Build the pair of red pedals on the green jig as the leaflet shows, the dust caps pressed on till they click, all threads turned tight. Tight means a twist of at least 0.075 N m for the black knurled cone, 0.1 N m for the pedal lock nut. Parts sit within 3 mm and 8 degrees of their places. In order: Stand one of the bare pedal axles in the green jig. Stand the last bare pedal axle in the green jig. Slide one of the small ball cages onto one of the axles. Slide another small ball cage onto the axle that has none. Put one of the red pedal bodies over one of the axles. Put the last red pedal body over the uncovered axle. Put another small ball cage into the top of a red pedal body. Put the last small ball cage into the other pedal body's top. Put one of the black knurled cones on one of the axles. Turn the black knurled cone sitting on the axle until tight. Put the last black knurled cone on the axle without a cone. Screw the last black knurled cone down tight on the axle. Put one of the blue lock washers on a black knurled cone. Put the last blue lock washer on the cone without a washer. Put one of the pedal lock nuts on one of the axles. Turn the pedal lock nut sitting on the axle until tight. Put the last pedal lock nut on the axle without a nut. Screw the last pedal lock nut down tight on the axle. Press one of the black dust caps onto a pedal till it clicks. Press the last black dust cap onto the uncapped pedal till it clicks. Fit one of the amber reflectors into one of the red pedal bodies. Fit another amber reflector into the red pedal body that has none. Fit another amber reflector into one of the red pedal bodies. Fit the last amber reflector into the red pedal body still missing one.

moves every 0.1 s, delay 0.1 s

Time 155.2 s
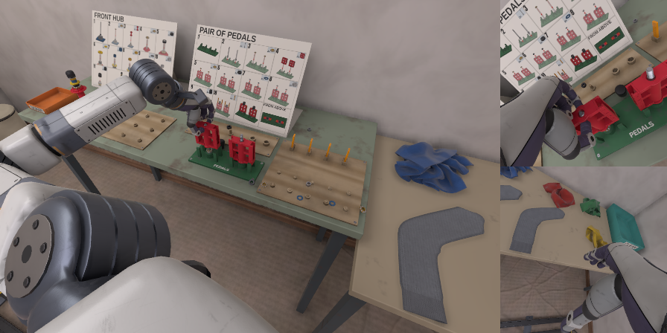C546 R642569208500600500574500567096t515488623i521606624m504606625r487607622l472604602e589543119 L467610389506600501456503410008t518470606i518438608m507455562r490458556l478458551e392575311 E547546

L500511500
L500507500t498497498r500499500
hold
hold
Lt499498498i501505498
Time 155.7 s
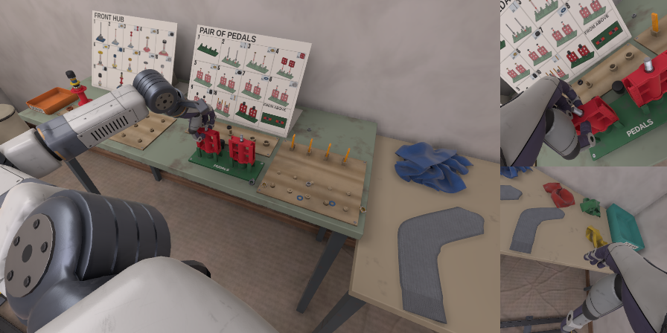C546 R642569208500600500574500567096t515488623i521606624m504606625r487607622l472604602e589543120 L467613389506600501456504410008t517469606i518438608m507455562r490457556l478458551e392575311 E547546

Lt500499499i500502499
Lt500501500i500499500
Lt500504501i500497500
Lt500506501i500495500
Lt499508500i499492500m500501505r500502503l500502504
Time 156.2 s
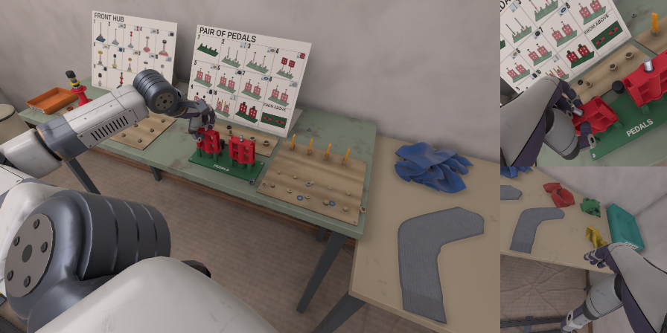C546 R642569208500600500574500567096t515488623i521606624m504606625r487607622l472604602e589543120 L467613389506600501456504410015t517474607i518433608m507455562r490457556l478458551e392575311 E547546

Lt500504500i499495500m500502507r500501503l500501503
Lm500501508r500502506l501502506
Lt500499500m500500506r500500504l501500503
Lm500500505l500500503
Lr500500502l500500502
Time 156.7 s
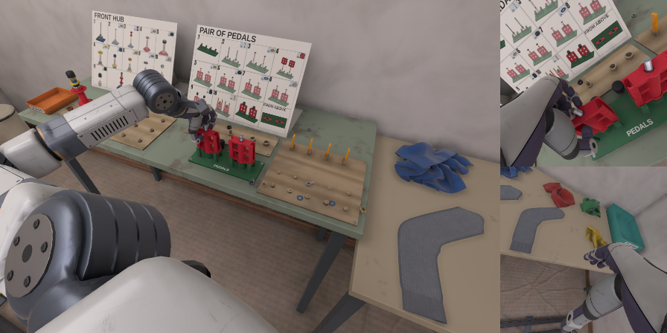C546 R642569208500600500574500567096t515488623i521606624m504606625r487607622l472604602e589543120 L467613389506600501456504410019t517477607i517430608m507456572r490459562l478460557e392575311 E547546

Lr500500502
Lr500500502
L500498500m499500501r500500502l501500501
L499488500
L498477501t500499500i500501500r500501501l501501501
L498473501t501496499i501504499m500500499r500501500l500501500e502499504
